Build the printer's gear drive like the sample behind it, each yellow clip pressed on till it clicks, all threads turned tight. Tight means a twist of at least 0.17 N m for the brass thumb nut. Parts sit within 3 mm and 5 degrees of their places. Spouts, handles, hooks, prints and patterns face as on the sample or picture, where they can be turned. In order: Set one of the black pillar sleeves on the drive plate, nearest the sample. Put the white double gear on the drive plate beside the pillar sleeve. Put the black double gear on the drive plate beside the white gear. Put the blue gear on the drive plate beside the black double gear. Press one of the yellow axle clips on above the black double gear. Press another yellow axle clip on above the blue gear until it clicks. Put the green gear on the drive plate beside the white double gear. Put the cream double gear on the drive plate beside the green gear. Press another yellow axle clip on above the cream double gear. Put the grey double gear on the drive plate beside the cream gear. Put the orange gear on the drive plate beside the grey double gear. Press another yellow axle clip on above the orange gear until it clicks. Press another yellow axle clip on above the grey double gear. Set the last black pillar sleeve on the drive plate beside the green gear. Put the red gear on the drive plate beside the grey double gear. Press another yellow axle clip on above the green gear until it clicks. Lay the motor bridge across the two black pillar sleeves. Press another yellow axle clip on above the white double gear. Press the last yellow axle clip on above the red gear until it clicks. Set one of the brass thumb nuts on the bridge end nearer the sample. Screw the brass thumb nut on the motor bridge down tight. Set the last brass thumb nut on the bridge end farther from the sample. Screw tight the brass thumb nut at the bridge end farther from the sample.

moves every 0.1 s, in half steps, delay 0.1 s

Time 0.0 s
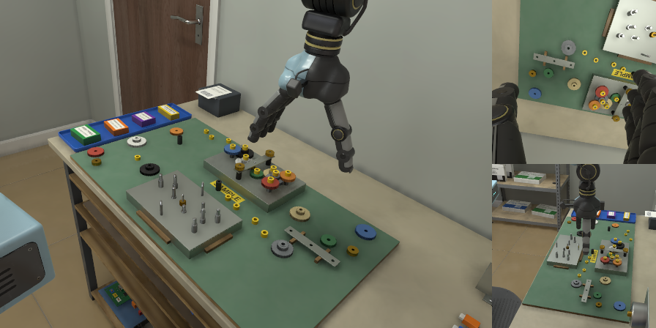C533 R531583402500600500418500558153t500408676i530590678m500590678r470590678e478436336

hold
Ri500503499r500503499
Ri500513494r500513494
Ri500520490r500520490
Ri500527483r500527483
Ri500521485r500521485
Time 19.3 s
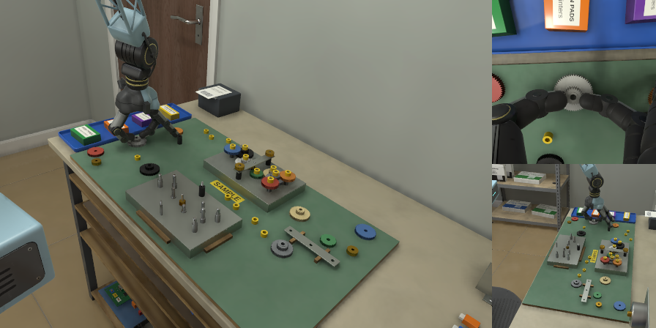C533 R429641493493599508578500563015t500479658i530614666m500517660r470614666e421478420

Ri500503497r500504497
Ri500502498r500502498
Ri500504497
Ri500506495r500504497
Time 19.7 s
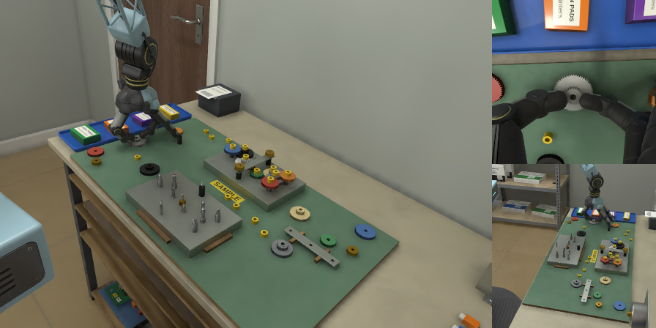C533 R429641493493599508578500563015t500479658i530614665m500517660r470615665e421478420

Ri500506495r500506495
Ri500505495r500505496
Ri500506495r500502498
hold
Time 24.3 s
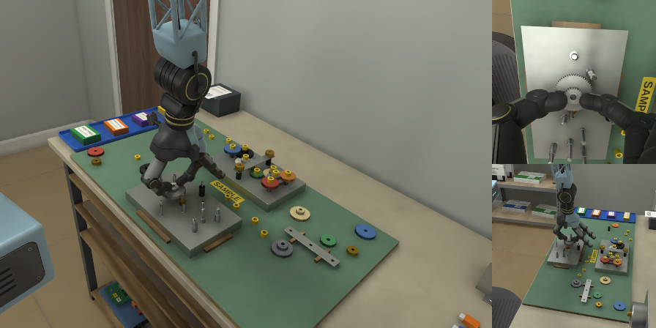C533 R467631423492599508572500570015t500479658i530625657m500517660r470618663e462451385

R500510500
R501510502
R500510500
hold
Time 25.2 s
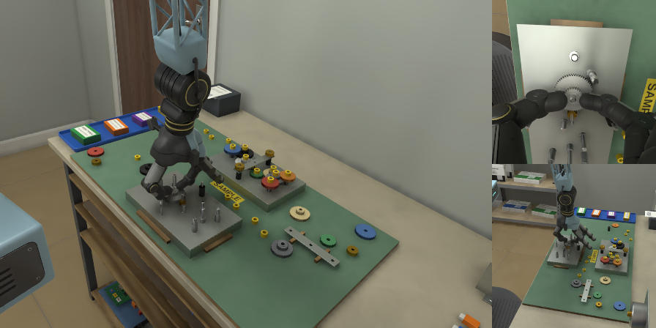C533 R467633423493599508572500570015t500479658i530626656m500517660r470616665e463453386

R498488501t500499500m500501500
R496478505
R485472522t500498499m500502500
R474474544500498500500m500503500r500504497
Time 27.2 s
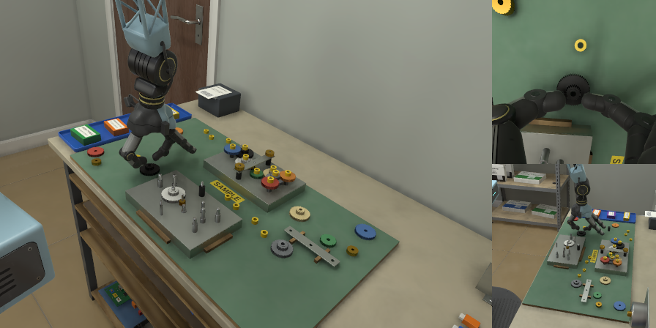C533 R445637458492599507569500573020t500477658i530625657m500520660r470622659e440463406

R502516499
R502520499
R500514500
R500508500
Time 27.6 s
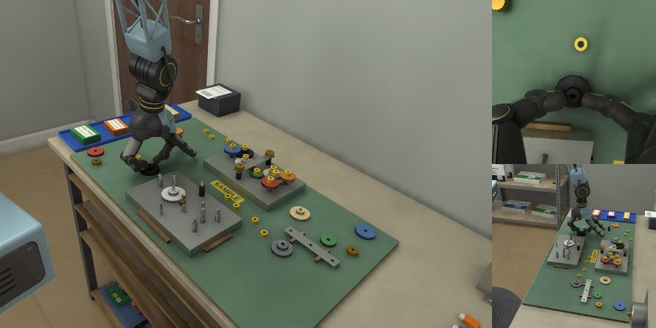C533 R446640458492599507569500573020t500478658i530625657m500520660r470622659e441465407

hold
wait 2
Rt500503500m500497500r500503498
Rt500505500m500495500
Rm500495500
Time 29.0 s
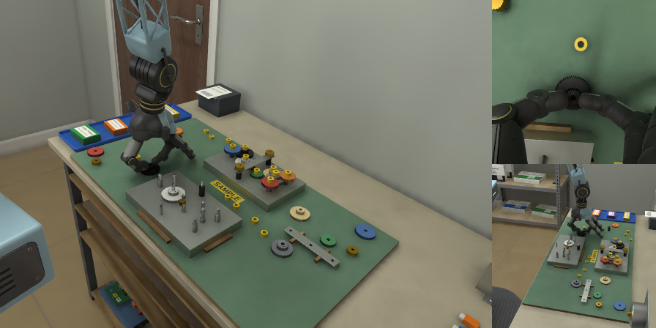C533 R446640458492599507569500573013t500480658i530617664m500516659r470617664e441465408

Ri500492505r500492505
Ri500502498r500504497
Ri500505496
Rr500506496
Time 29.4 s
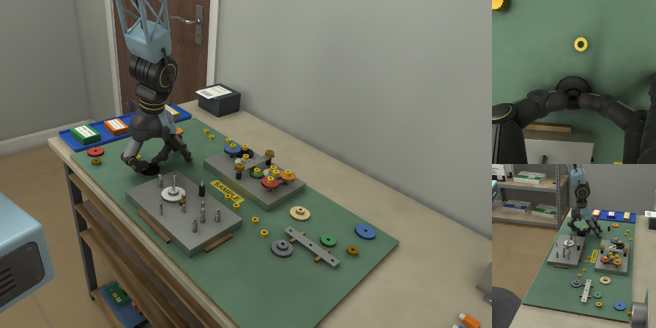C533 R446640458492599507569500573013t500480658i530608670m500516660r470609669e441465408

Ri500506496r500506495
Ri500506495r500506495
Ri500506495r500506495
Ri500506495r500506495
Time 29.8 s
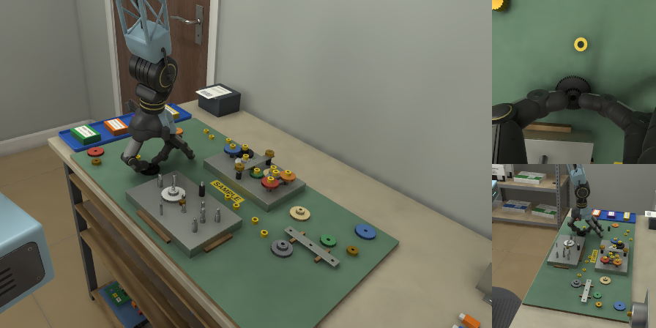C533 R446640458492599507569500573013t500480658i530616664m500516660r470616664e441465408

hold
hold
hold
R501490497
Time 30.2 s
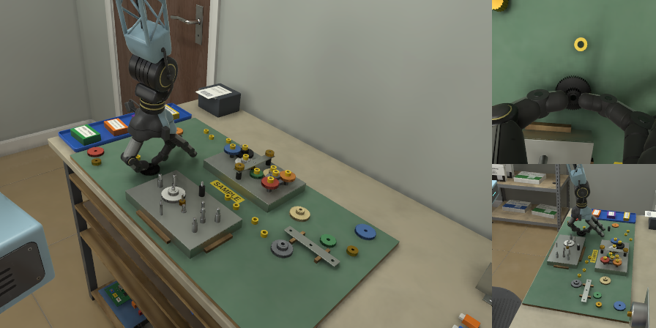C533 R446640458492599507569500573013t500480658i530622659m500516660r470623658e441465408

R502478496
R510460489
R517450479501498502500
R531444460
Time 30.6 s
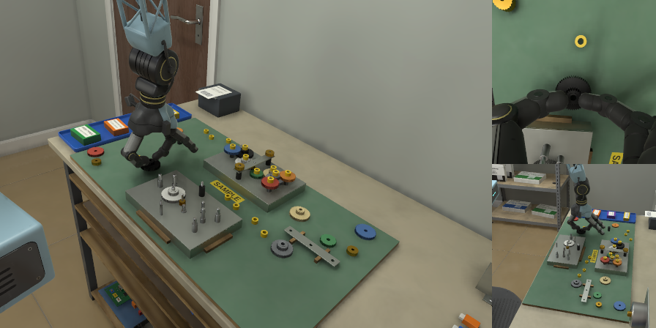C533 R447635456492599507569500573013t500480658i530623659m500516660r470623658e441462405

R546444446500498500500
R554446436500496500500
R554452433
R555460435498496501500
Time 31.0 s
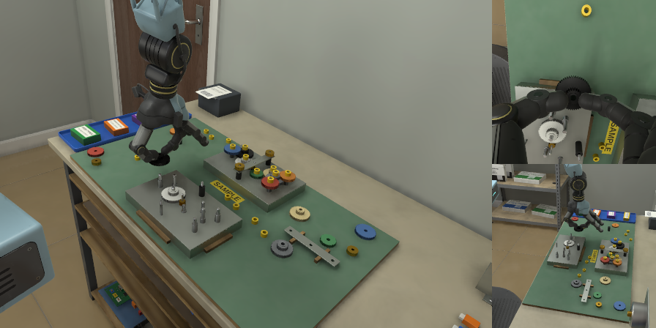C533 R456623445492599508567499574013t500480658i530623659m500516660r470623658e446451393

R548470442
R538492456499498498500
R529512467499498498500
R515524483
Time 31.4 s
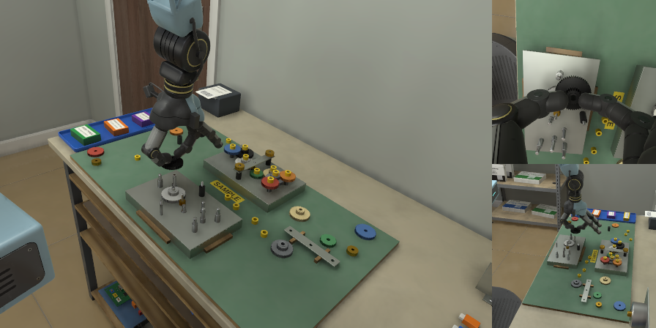C533 R465619434492599508566499576013t500480658i530623659m500516660r470623658e453445383

R506522494
R500514500
hold
R500502500
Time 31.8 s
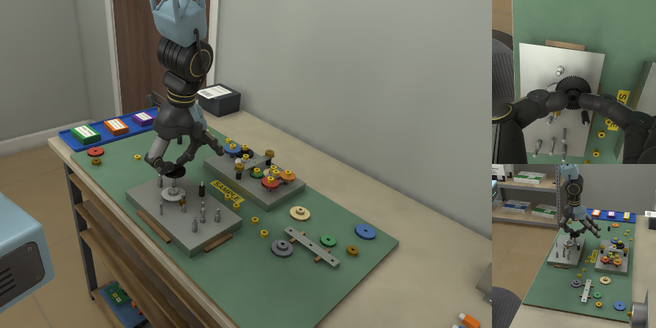C533 R466623432492599507565500576013t500480658i530623659m500516660r470623658e456448385

hold
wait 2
R500502500
R499504498
R501508497
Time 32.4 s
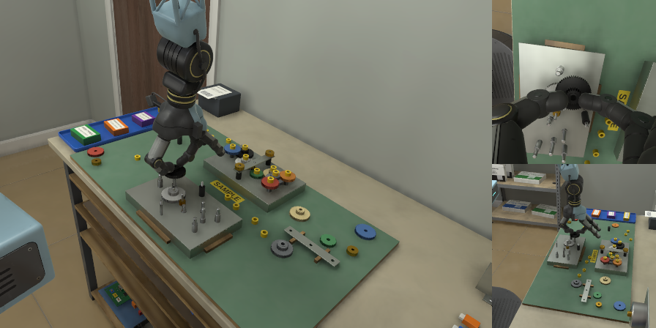C533 R466623432492599507565500576013t500480658i530623659m500516660r470623658e456448385

R501510497
R499510498
R500508500
R500508500
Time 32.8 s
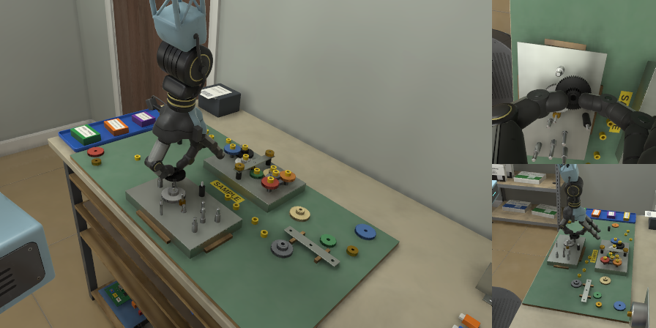C533 R466625432492599507565500576013t500480658i530623659m500516660r470623658e457449386

R500510500
R500512500
R500510500
R500510500
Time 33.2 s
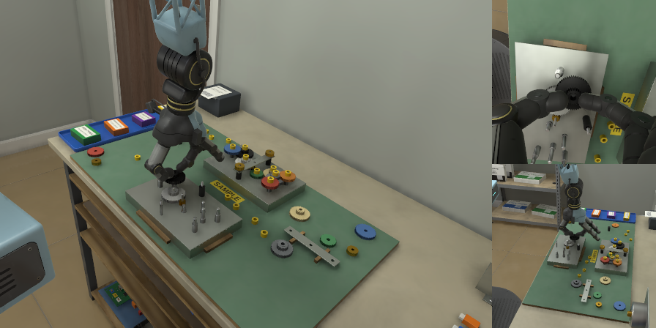C533 R466627432492599507565500576013t500480658i530623659m500516660r470623658e457451387

R500510500
R500510500
R500510500
R500510500
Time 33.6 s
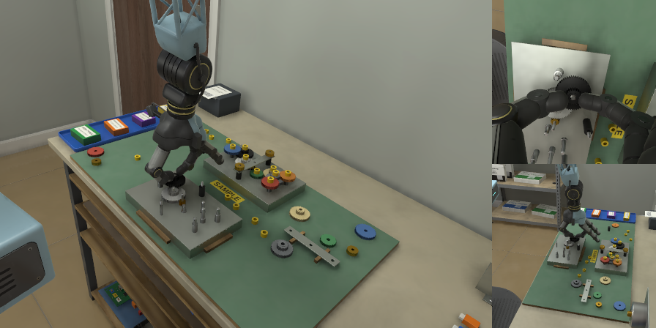C533 R466629432492599507565500576013t500480658i530623659m500516660r470623658e458452388

R500510500
hold
R501504497
hold
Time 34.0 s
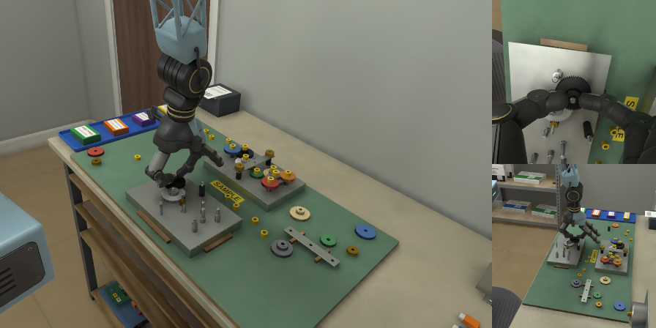C533 R466631432492599507565500576013t500480658i530623659m500516660r470623658e459454389

hold
R500502500t500503498i500502498m500495498r500501499
R500498500t500500501i500501500m500499500r500501500
R503488498t500499500m500501500
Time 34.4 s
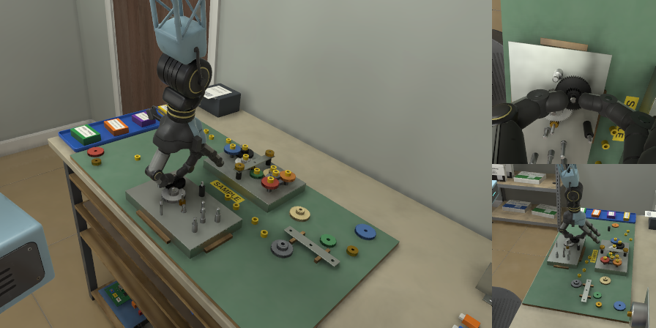C533 R466631432492599507565500576013t500480658i530623658m500516660r470624658e459454389

R509478496500496500500t500499500i500498501r500499501
R536472493500490500500t500498500i500499501m500503500r500500499
R566474490500482500500t500495500i500503497m500505500r500502498
R593482485500474500500t500492499m500508500r500502498
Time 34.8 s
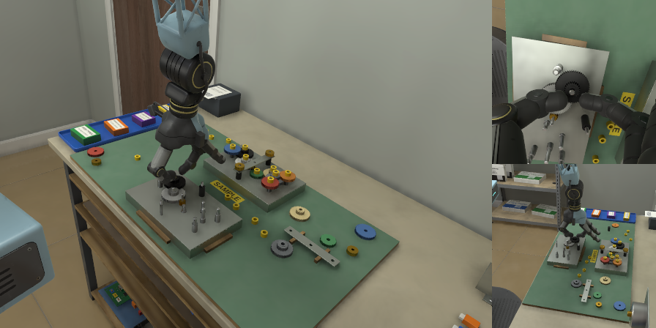C533 R469627431492599507563500578015t500479658i530620661m500517660r470622659e460451386

R607490480500470500500t500490499m500510500
R613498479500470500500t500489500m500512500r500504496
R614500480500470500500i500504496
R611500480500470500500t500495501
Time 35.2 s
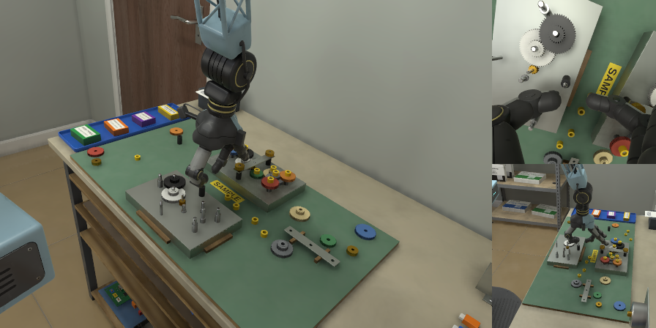C533 R490625428490599505546500589035t500470657i530622660m500528660r470621660e473453378

R611502480500470500500t500498500r500505496e561526469
R611504480500470500500t500499500e560530470
R612504481500468500500i500503497r500503497e558534469
R612504481502468499500e557536467
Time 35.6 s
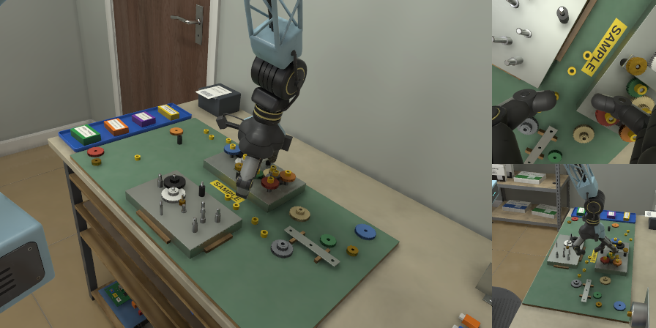C533 R513625424489599503525500597045t500465657i530622659m500533660r470624657e486458371

R611506480502470499500
R611506480502470499500i500505496
R611508480499470498500
R611508480499470498500i500503497
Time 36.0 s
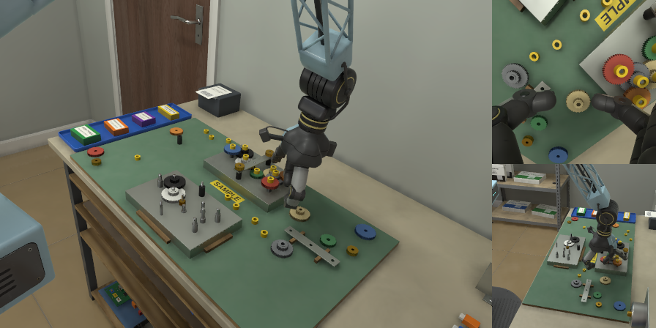C533 R536626419488599501502500600045t500465658i530622659m500533660r470625656e498467364

R608508482502470499500
R609510481502470499500
R610514478501470497500
R603520482501472497500
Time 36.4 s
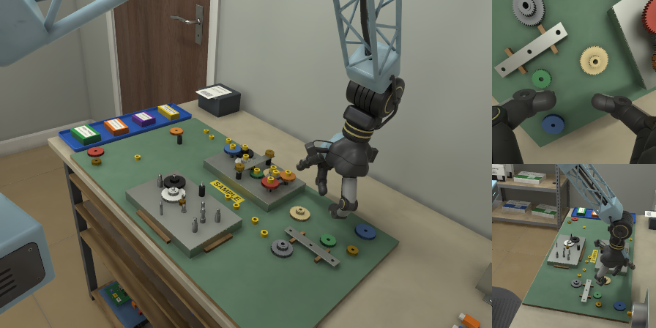C533 R559628415488599498480500598045t500465658i530625656m500533660r470625656e509478359

R596524485501474497500
R575532487502480499500
R551538490500486500500
R526536495
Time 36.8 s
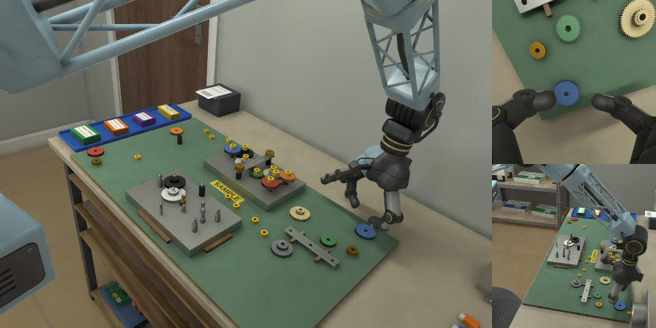C533 R577632412489599496463500593045t500465658i530625656m500533660r470625656e518492356

R507528500501498497500
R498516501
R500508500
hold
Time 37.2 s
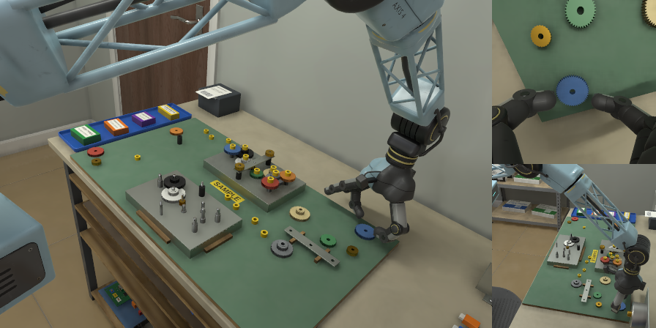C533 R582639411489599496459499591045t500465658i530625656m500533660r470625656e520498356

hold
hold
hold
hold
R496508498
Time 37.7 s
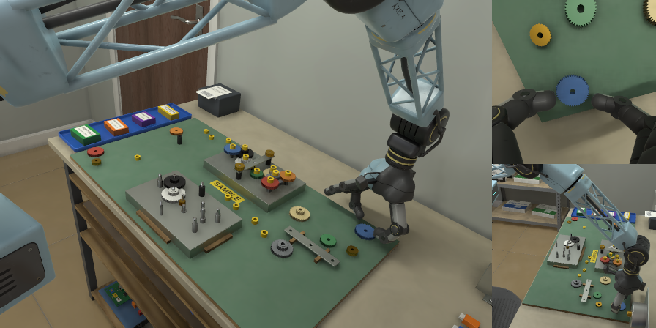C533 R582640411490599496459499591045t500465658i530625656m500533660r470625656e520498356

R496516498
R496518498
R500514500
hold
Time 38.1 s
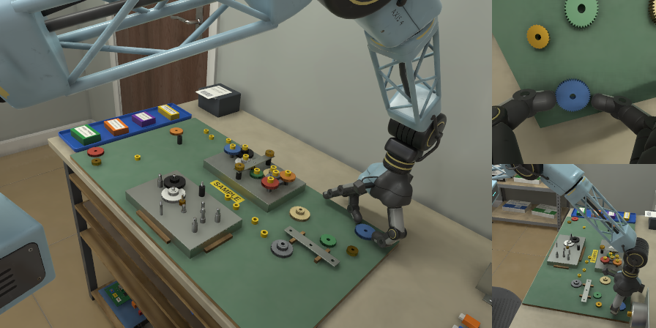C533 R581643411490599496459499591045t500465658i530625656m500533660r470625656e521499357

hold
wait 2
Rt500501500m500497500
Rt500503500m500495500
Rt500505500
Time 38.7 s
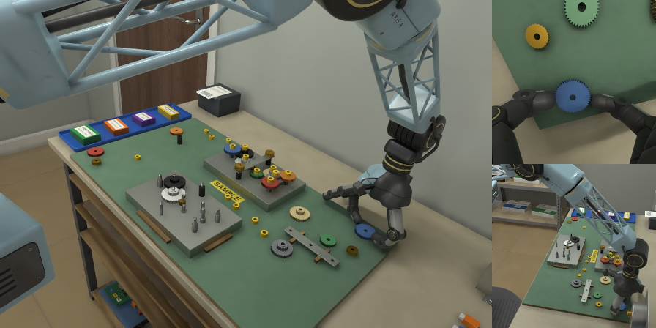C533 R582643411490599496459499591045t500465658i530625656m500533660r470625656e521500357

Rt500506500m500495500
Rt500501500m500499500
Rt500502499i500497502m500496498r500497502
R500500500t500504498i500493506m500493497r500493506
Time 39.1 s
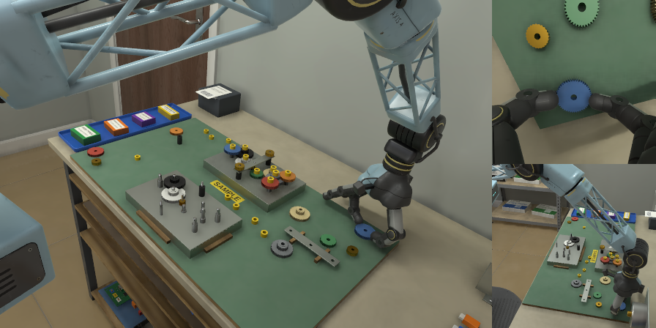C533 R582643411490599496459499591039t500468658i530625656m500530660r470625656e521500357

R500498500t500503499i500493506m500495499r500493506
Ri500493505m500495499r500493505
Rt500504498i500492506m500493498r500492506
Rt500505498i500492506m500492497r500492506
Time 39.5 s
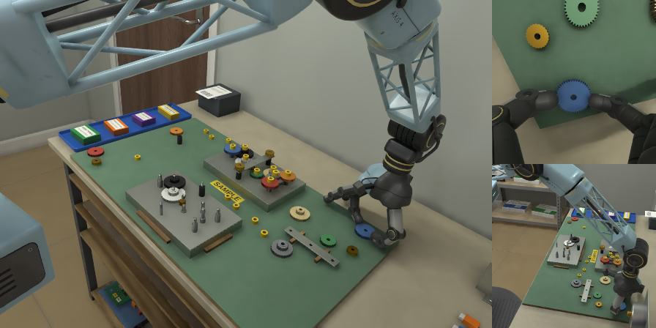C533 R582643411490599496459499591038t500468658i530617663m500529660r470617663e521500357

Rt500506498i500493505r500493505
Ri500506496m500491497r500506496
Ri500506496r500506496
Ri500506496r500506496
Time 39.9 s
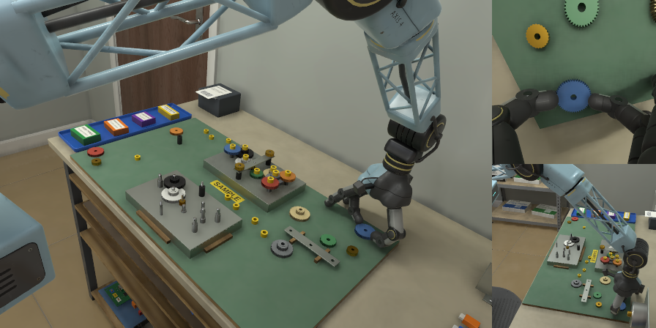C533 R582643411490599496459499591038t500468658i530611667m500529660r470611667e521500357

Ri500505496r500505496
hold
Rr500504497
Ri500504497r500504497
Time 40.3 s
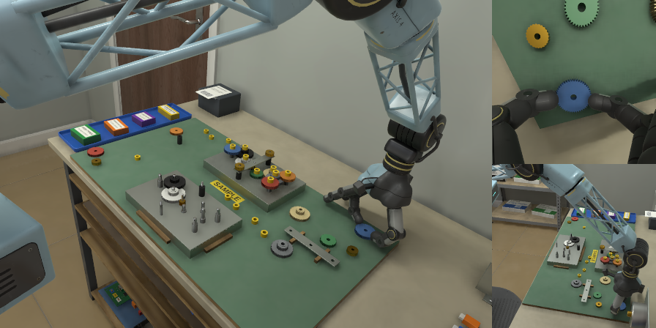C533 R582643411490599496459499591038t500468658i530620661m500529660r470620661e521500357

hold
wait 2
R500488500
R497472499
R488450500500502500500
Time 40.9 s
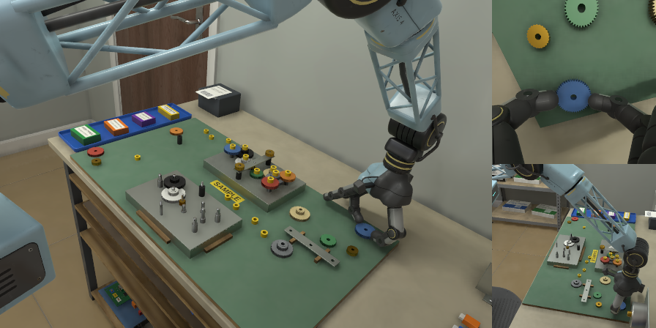C533 R582641411490599496459499591038t500468658i530622660m500529660r470622660e521499357

R476438504500506500500
R449438510498512501500
R421446514498518501500
R404460518498522501500
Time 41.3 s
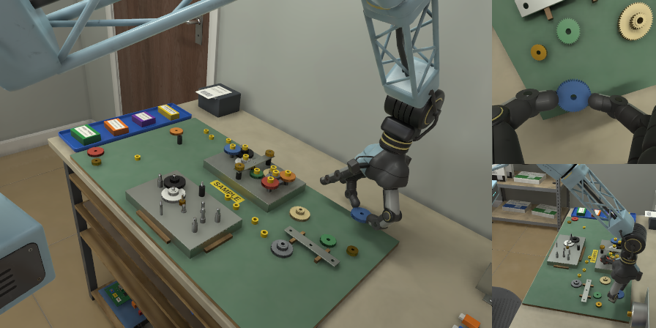C533 R574630412490599496465500594038t500468658i530622660m500529660r470622660e516488356

R398468517500524500500
R397478518498526501500
R394480517499526503500
R395484519499524503500
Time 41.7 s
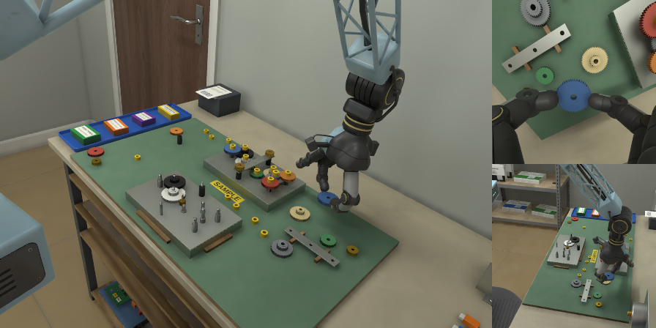C533 R556624415490599498480500598038t500468658i530622660m500529660r470622660e506473359

R396484516501524502500
R394486517500524500500
R394488517498526501500
R393490520499526503500
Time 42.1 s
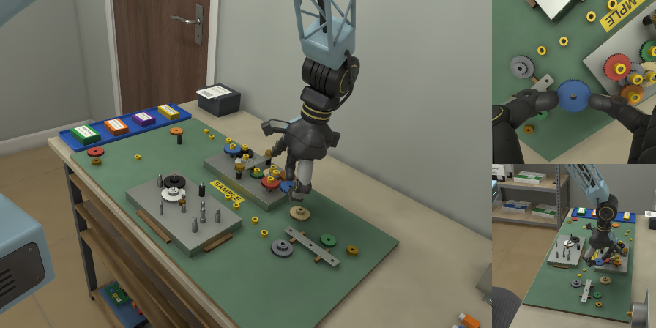C533 R531620419490599500500500600038t500468658i530622660m500529660r470622660e495462363

R397490518499524503500
R396490516501524502500
R394492517500524500500
R392492518498524501500
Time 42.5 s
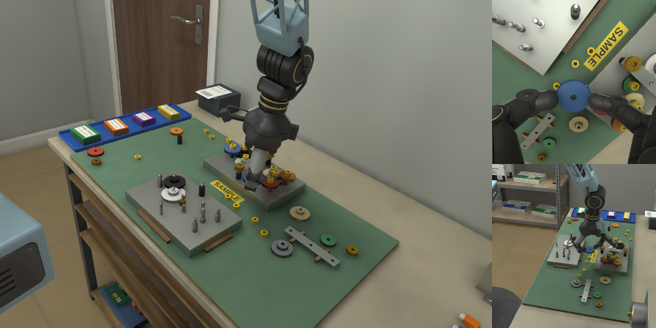C533 R509619423490599503519499598038t500468658i530622660m500529660r470622660e483454368

R392494518499524503500
R394496517499526503500
R396496516500526500500
R392498518500524500500
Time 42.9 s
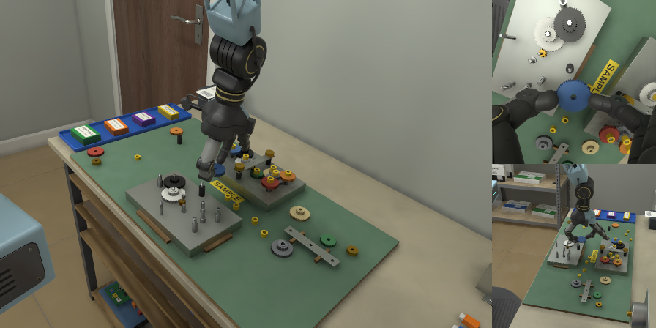C533 R487617427490599504537500593038t500468658i530622660m500529660r470622660e471448373

R394500517499524503500
R400506515499522503500
R409512514498520501500
R428522514500516500500
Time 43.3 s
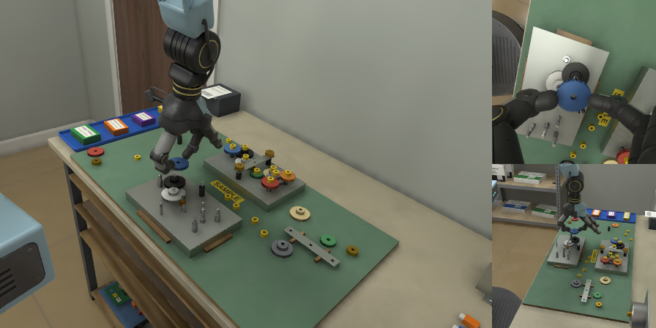C533 R466618430490599506552500586038t500468658i530622660m500529660r470622660e458445379

R451530509500512500500
R478532503
R491526501501502502500
R498516501
